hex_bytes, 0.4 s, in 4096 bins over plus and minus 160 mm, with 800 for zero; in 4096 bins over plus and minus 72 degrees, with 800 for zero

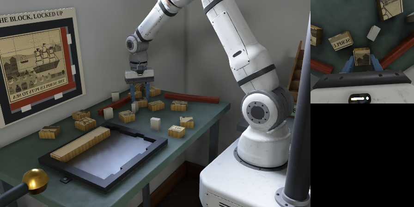R -76 432 1153, 0 100 0, -98 0 -21, 47. Base. Camera 461, -1 37 93, 100 4 0

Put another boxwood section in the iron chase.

81980768580180280EA79800800800
